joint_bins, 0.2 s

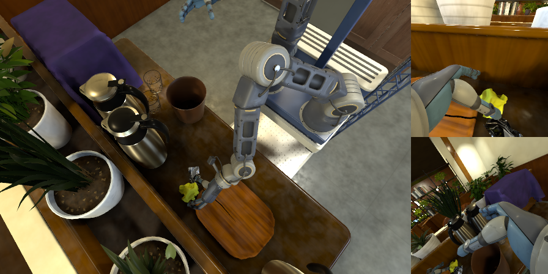R joints 78 -6 -16 140 81 86 -48, 392 -363 403, 79 60 -15, 60 -80 -2, 81, tips 13 -10 103, 18 89 104, 3 90 105, -11 90 102. L joints -45 53 -42 119 -18 -46 106, 770 -14 83, 41 -63 -65, -84 -55 0, 81, tips 12 10 103, 20 -89 104, 5 -89 105, -8 -34 56. Torso joints 515. Camera 797 112 877, -25 -29 -92, -71 70 -3

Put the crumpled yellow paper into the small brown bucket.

128 128 128 128 128 128 128 255 128 128 128 128 128 128 128 128 128 128 128 128 129 140 132 125 139 123 125 255 128 128 128 128 128 128 128 128 128 128 128 128 128
